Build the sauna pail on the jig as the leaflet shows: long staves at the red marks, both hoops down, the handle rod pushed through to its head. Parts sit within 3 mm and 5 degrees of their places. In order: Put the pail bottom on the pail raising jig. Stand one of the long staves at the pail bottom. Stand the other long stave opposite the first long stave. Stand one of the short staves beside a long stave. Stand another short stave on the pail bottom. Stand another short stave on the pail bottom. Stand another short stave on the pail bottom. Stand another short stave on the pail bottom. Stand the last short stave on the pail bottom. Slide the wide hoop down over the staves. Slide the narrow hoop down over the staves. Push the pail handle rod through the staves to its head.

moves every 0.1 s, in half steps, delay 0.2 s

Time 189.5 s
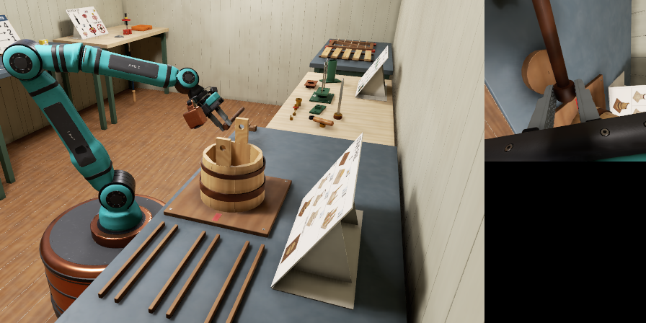C527 R486642594568570478567429478027

R449468393497502494500
R451468398497502494500
R452470399497502494500
R453470402497502494500
R456472405
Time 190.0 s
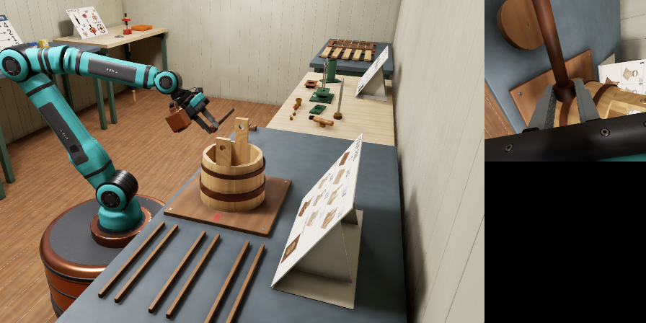C527 R476635571571567477563425479027

R457472408496502495500
R460472406496502495500
R461472404497502494500
R464472399
R468470392498502495500
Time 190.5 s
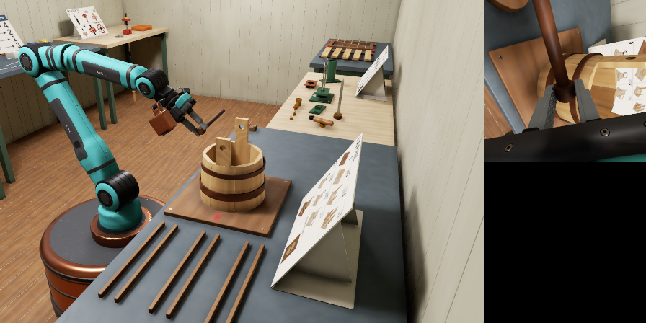C527 R467630552574563476560423480027

R472468384497502494500
R478466372497502494500
R486464363497502494500
R494464356497502494500
R501462352498502492500
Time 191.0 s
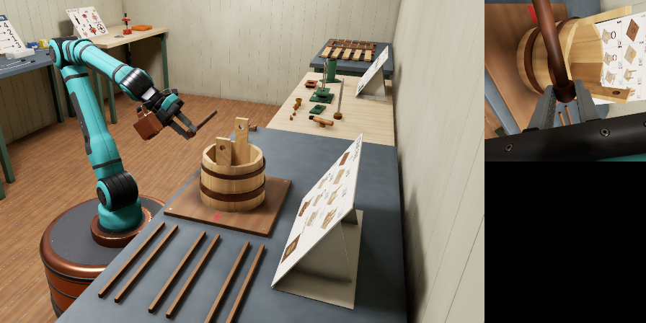C527 R462623530576560475557420481027

R505462353498500492500
R505462353498500492500
R507462353498500492500
R506462355498502492500
R508460356498502492500
